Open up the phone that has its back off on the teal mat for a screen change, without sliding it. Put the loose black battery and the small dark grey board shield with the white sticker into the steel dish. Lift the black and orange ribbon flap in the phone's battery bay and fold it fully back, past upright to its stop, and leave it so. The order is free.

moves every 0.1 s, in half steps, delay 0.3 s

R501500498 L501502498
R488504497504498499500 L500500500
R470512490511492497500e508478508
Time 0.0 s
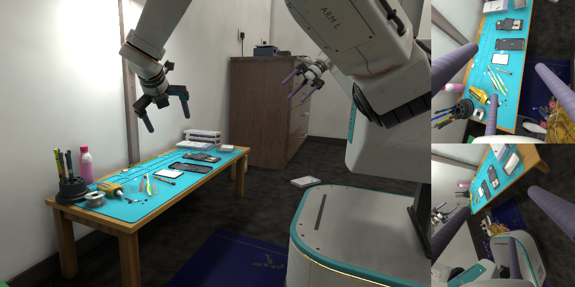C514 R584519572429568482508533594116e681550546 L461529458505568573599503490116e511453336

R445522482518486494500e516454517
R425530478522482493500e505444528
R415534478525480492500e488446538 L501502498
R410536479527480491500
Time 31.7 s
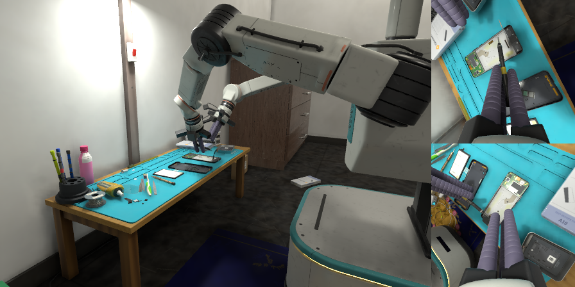C514 R492569557455581461423487562012e612489572 L483577530515586548573523436014e501476417

R536474511 L512502495
R519488505 L508502494
L507502496
L505502497
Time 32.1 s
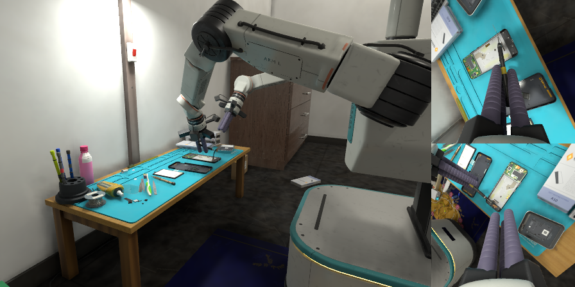C514 R504561561456581461423487562012e627487573 L486576529515586548573523436014e502474416

R501500498500498500500 L505500497
L503500497
hold
L502502499
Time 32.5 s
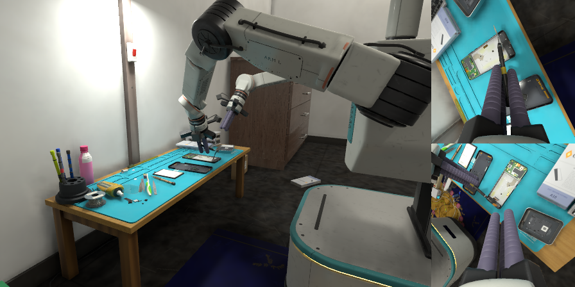C514 R506559562456581461422488561012e629487573 L488577528516586548573523436014e502473416

L502502499e497506497
hold
hold
hold
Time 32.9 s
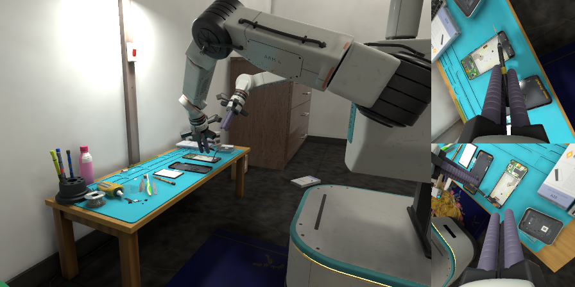C514 R506559562457581461422488561012e629487573 L488577528515586549573523436014e502473416

L500500500
hold
hold
hold
L498500499
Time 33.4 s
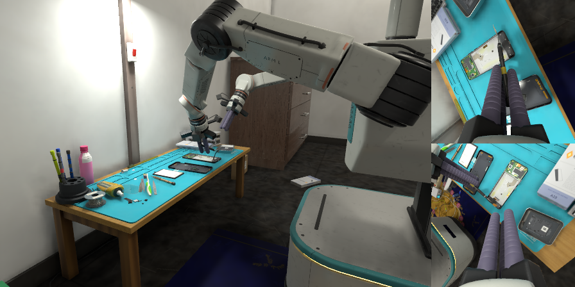C514 R506559562457581461422488561012e629487573 L488577528515586548573523436014e501473415

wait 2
L498500499
L496500501
L493498502
L493498504
